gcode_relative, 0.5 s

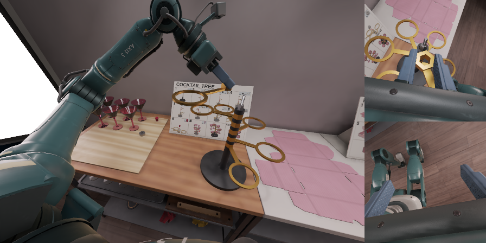R 216 -250 306, 0 0 -100, 0 -100 0, 110. L 468 70 397, 33 -67 -67, -90 -44 0, 27. Base. Head 25 34. Camera 109 38 495, 75 35 -56, 43 -90 0

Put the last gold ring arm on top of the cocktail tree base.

T2 G91 G1 X19.8 Y-41.5 Z-7.8 A-0.1 B-0.3 C0.0 S0.4
